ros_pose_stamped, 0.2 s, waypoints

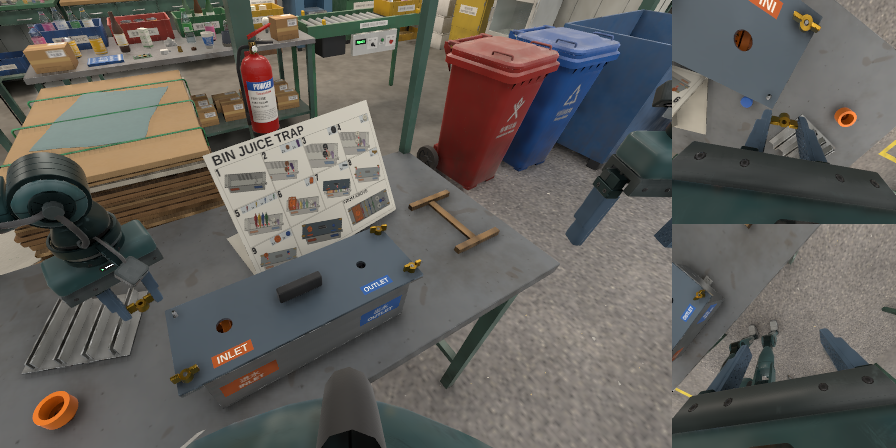R 379 -328 317, 0 -1 -100, 0 -100 1, 96. L 353 303 177, 0 0 -100, -72 69 0, 35. Base. Camera 112 3 580, 72 2 -69, 3 -100 0
right_pose: {position: {x: 0.3793, y: -0.3282, z: 0.3171}, orientation: {x: 1.000, y: -0.002, z: 0.001, w: 0.003}}
right_gripper: {position: 0.0955}
left_pose: {position: {x: 0.3533, y: 0.3030, z: 0.1772}, orientation: {x: -0.391, y: 0.920, z: 0.002, w: 0.001}}
left_gripper: {position: 0.0346}
base: {forward: 0.0000, left: 0.0000, turn_left: 0.000}

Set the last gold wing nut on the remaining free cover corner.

right_pose: {position: {x: 0.3792, y: -0.3283, z: 0.3175}, orientation: {x: 1.000, y: -0.002, z: 0.001, w: 0.003}}
left_pose: {position: {x: 0.3601, y: 0.2832, z: 0.1687}, orientation: {x: -0.409, y: 0.912, z: -0.002, w: -0.001}}
left_gripper: {position: 0.0246}
base: {forward: 0.0000, left: 0.0001, turn_left: 0.000}
